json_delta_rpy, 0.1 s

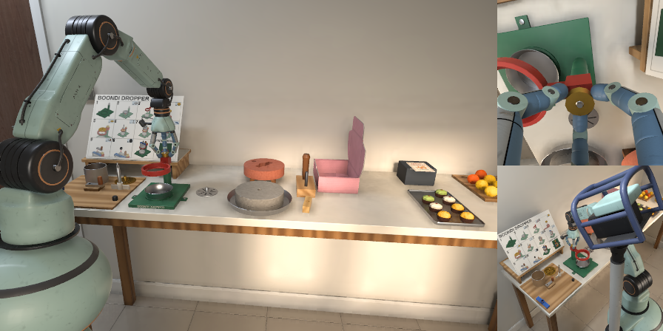R 532 -1 153, 0 0 -100, 87 -49 0, 29, tips 0 -24 147, 19 11 147, -19 11 146. Base. Camera -555 -659 525, 91 26 -33, 28 -96 0

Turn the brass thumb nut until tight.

{"arm": {"grip": 0.07, "thumb": {"thumb_x": 0.0, "thumb_y": 2.1, "thumb_z": -1.1}, "index": {"index_x": -2.8, "index_y": -1.7, "index_z": -1.8}, "middle": {"middle_x": 2.4, "middle_y": -1.4, "middle_z": -1.3}}}
